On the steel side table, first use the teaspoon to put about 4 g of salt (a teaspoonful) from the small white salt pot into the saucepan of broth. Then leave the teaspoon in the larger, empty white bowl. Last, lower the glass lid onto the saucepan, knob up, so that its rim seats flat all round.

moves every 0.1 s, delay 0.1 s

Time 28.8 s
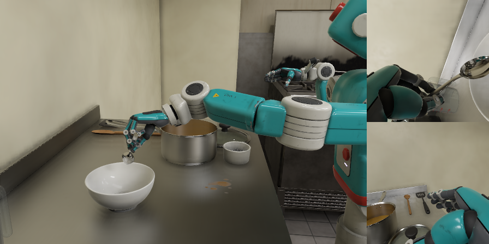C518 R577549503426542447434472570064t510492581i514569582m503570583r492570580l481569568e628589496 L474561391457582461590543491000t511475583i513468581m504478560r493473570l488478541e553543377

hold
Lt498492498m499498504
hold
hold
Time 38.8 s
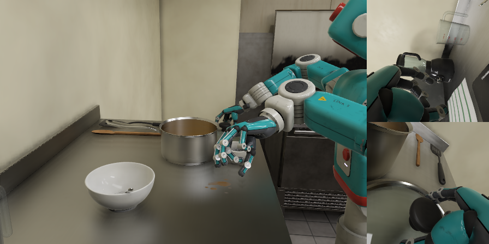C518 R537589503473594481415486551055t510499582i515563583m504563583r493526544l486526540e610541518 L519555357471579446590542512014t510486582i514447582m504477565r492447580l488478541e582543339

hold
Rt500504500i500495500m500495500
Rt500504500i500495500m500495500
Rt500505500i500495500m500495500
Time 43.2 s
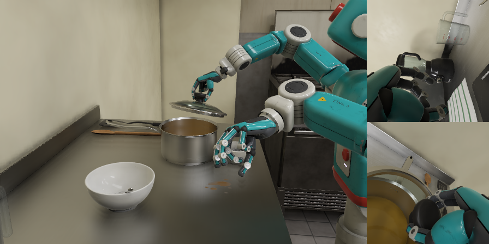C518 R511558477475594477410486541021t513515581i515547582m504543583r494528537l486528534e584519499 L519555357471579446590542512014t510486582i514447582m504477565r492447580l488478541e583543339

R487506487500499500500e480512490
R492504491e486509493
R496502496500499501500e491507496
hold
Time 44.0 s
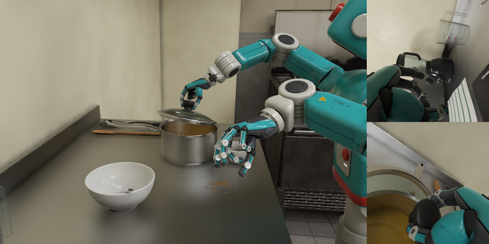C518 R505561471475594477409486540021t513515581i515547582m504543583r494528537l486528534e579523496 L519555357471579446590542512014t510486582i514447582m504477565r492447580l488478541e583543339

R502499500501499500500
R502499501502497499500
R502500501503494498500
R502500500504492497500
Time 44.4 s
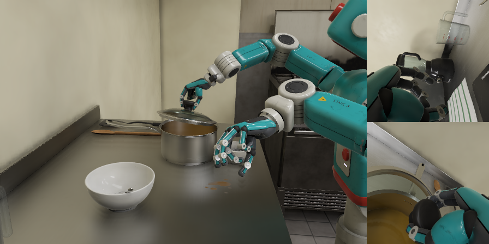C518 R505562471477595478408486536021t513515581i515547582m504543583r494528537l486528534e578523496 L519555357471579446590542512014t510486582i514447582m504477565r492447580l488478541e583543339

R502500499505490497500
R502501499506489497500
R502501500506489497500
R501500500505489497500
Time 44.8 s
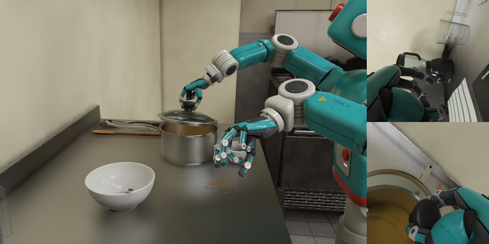C518 R505562471484597483403488522021t513515581i515547582m504543583r494528537l486528534e577524496 L519555357471579446590542512014t510486582i514447582m504477565r492447580l488478541e583543339

R501500500505489497500
R502501499506490497500t499522493i500490498m499485492
R502501499506490497500
R502500500505490498500
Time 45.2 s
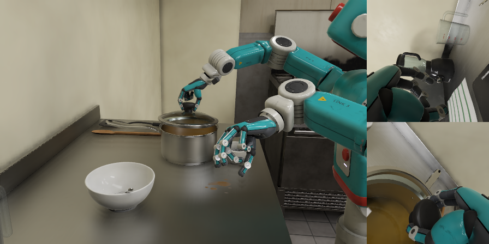C518 R505563471491599489400492505020t513515581i515547582m500542582r494528537l486528534e576525495 L519555357471579446590542512014t510486582i514447582m504477565r492447580l488478541e583543339

R502500500503493498500i499491498m505485492
R502500500502496499500
R502499500502498499500
R502499500501499500500
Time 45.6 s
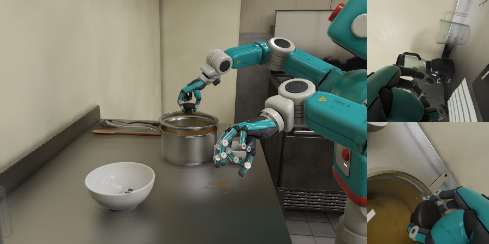C518 R505564471494600493400494496019t513516581i515547582m499542582r494528537l486528534e575526494 L519555357471579446590542512014t510486582i514447582m504477565r492447580l488478541e583543339

hold
Rt498521493m504484491
hold
hold
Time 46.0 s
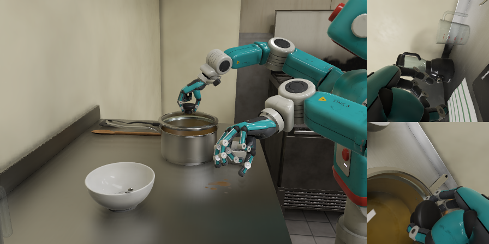C518 R505564471495600493400494495020t513515581i516546582m502543582r494528537l486528534e575526494 L519555357471579446590542512014t510486582i514447582m504477565r492447580l488478541e583543339

R503498501m500485492
R503499501
R502499501
Ri498491498m504483490
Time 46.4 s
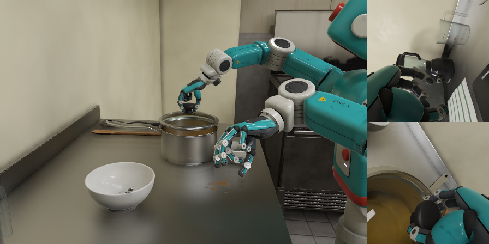C518 R505564471494600493400494495019t511516581i515546582m499543582r494528537l486528534e575526495 L519555357471579446590542512014t510486582i514447582m504477565r492447580l488478541e583543339

hold
hold
R503500500
R503501499m502483491
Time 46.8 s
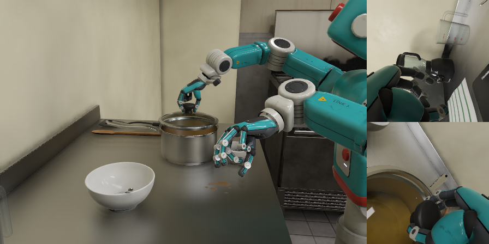C518 R505564471495600493400494495020t512515581i515546582m501543582r494528537l486528534e575526495 L519555357471579446590542512014t510486582i514447582m504477565r492447580l488478541e583543339

R503503498
R503504498
R503504499
R502503500
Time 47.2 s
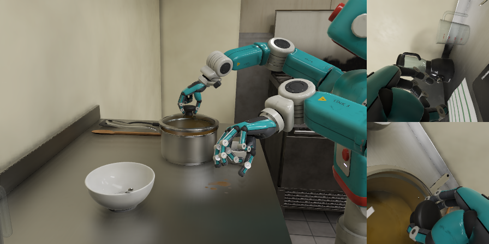C518 R505566470495600493400494495020t512515581i515546582m502543582r494528537l486528534e575526495 L519555357471579446590542512014t510486582i514447582m504477565r492447580l488478541e583543339

R502503501
R502504501
R502504500
R502504500
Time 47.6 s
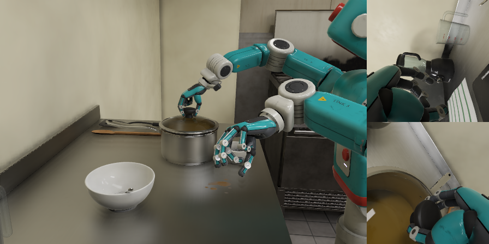C518 R505568470494600493400494495020t512515581i515547582m502543582r494528537l486528534e575527495 L519555357471579446590542512014t510486582i514447582m504477565r492447580l488478541e583543339

R502505500
R502499500
hold
hold
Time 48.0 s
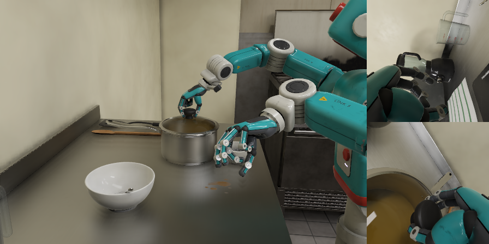C518 R505568470495600494400495495020t512516581i515547582m502543582r494528537l486528534e575527494 L519555357471579446590541512014t510486582i514447582m504477565r492447580l488478541e582543339

hold
hold
hold
R502500501t499517495i499492498m502485493
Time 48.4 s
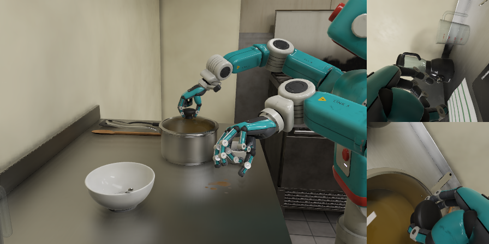C518 R505568470495600494400494495020t512516581i515547582m502543582r494528537l486528534e575527495 L519555357471579446590541512014t510486582i514447582m504477565r492447580l488478541e583543339

Rt499507499i499497500m501494498
Rt500499500i500501500m499501500
Rt500497500i500503500m497502500
Rt500495500i500505500m499504500
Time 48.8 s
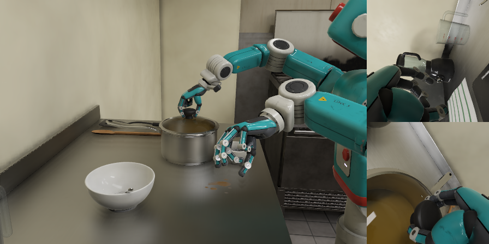C518 R505568470495600494400494495023t511514581i515548583m503545583r494528537l486528534e575527495 L519555357471579446590542512014t510486582i514447582m504477565r492447580l488478541e583543339

Rt500483501i500516500m499519500r500499502l500499502
Rt499480500i500514500m501521499r500499504
Rt498480500i500508500m501513500l500499504
Rt499495500m502503500
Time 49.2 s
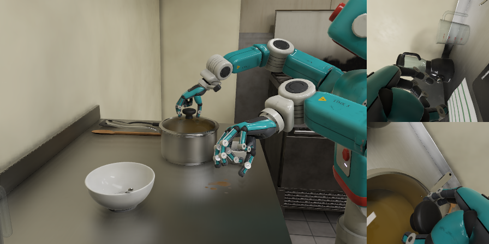C518 R505568470495600493400494495056t511498582i515563583m502563582r494527540l486527536e575527495 L519555357471579446590541512014t510486582i514447582m504477565r492447580l488478541e583543339

Rt499503500r500500503l500499503
hold
Rt500503500
hold
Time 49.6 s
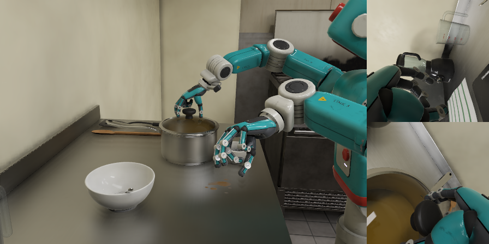C518 R505568470495600493400494495056t510498582i515563583m504563583r494527543l486525539e575527495 L519555357471579446590542512014t510486582i514447582m504477565r492447580l488478541e583543339

hold
R503497500
R504493500
R506487500
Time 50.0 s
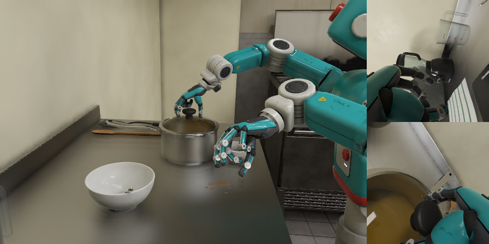C518 R505567470494600493400494495055t510498582i515563583m504563583r494527543l486525539e575526495 L519555357471579446590542512014t510486582i514447582m504477565r492447580l488478541e583543339

R508483500
R514479499
R521476498
R529474498
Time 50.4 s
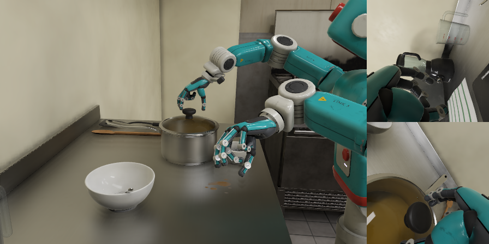C518 R509560470494600493400494495055t510499582i515563583m504563583r494527543l486525539e580522497 L519555357471579446590541512014t510486582i514447582m504477565r492447580l488478541e583543339

R534475499
R533477499
R528481499
R520486499
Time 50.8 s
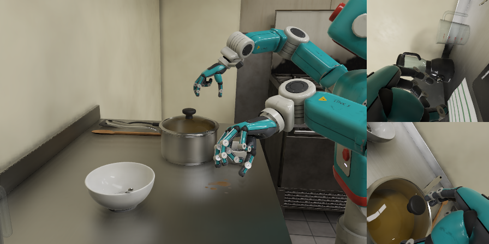C518 R522550469494600493400494495055t510499582i515563583m504563583r494527543l486525539e589517501 L520555357471579446590542512014t510486582i514447582m504477565r492447580l488478541e583543339

R514491499
hold
hold
hold
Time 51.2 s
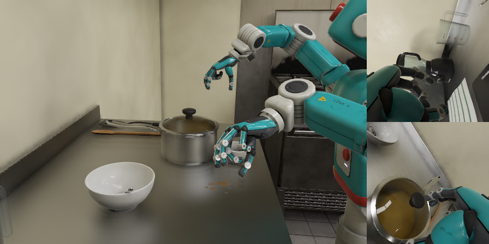C518 R526547469494600493400494495055t510499582i515563583m504563583r494527543l486525539e592516502 L519555357471579446590541512014t510486582i514447582m504477565r492447580l488478541e582543339

R502499500
hold
hold
hold
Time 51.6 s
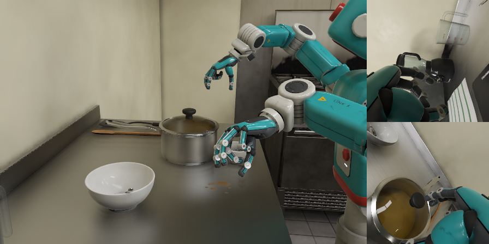C518 R527546469495600493400494495055t510499582i515563583m504563583r494527543l486525539e592516502 L519555357471579446590542512014t510486582i514447582m504477565r492447580l488478541e582543339

hold
hold
hold
hold
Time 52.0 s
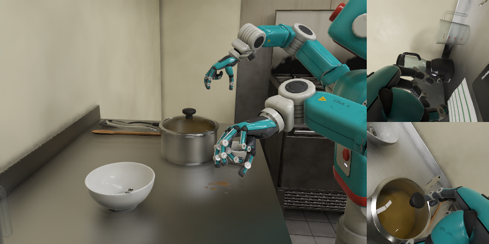C518 R527546469495600493400494495055t510499582i515563583m504563583r494527543l486525539e592516502 L519555357471579446590542512014t510486582i514447582m504477565r492447580l488478541e582543339

hold
hold
hold
hold
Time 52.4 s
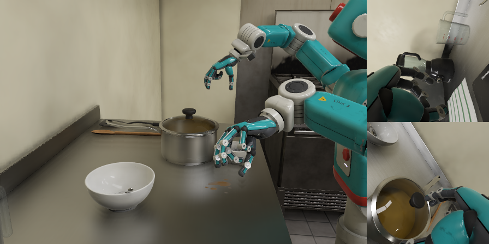C518 R527546469495600493400494495055t510499582i515563583m504563583r494527543l486525539e592516502 L519555357471579446590542512014t510486582i514447582m504477565r492447580l488478541e582543339

hold
hold
hold
hold
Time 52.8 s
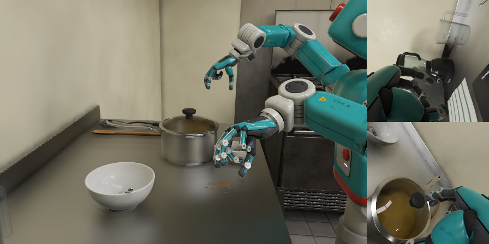C518 R527546469495600493400494495055t510499582i515563583m504563583r494527543l486525539e592516502 L519555357471579446590542512014t510486582i514447582m504477565r492447580l488478541e582543339

done
